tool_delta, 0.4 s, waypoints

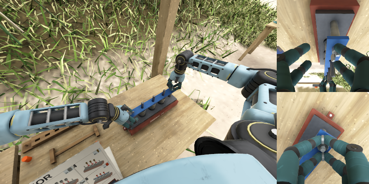R 234 505 460, 0 100 0, 93 0 -38, 0, tips 18 -7 130, 19 7 131, -19 7 130, -19 -7 131. L -40 494 238, 44 85 30, -56 0 83, 41, tips 18 27 131, 19 -30 131, -19 -30 131, -19 29 131. Base. Camera 675, 0 77 64, 100 0 0

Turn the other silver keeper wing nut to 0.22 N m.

R502500500500501534501t500524485i500464472m500465473r500536472 L460511526500500500503t500503500i500500500m500500500r500500500 B500500500
